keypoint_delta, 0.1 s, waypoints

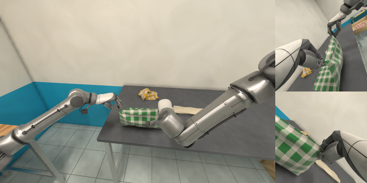R 142 418 484, 20 85 49, 1 -50 86, 0, tips 18 49 132, 25 60 135, 7 59 134, -11 55 131. L -110 420 512, 46 87 18, -81 49 -32, 0, tips 18 -50 134, 20 -61 137, 6 -53 135, -12 -52 131. Base. Head 6 30. Camera 1413, 0 50 86, 100 0 0

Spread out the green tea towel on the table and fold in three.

R500511489501498501501498501t502521490i497485493m499494497r500500500 L500510490497503500504498503t503474487i501522491m500507496 B499501500 E499502
